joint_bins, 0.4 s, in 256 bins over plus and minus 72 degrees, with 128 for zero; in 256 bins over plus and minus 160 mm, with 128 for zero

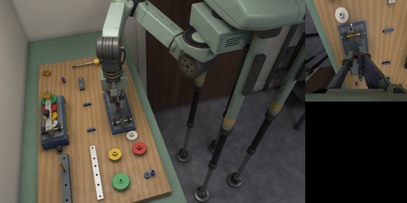R joints 66 107 -70 132 -64 92 -8, 550 30 89, -1 0 -100, 98 -22 -1, 11. Torso joints 618. Base. Camera 634 658 791, -22 -63 -74, -95 33 1

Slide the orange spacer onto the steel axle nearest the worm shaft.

128 127 126 129 126 127 128 0 128 128 128 128
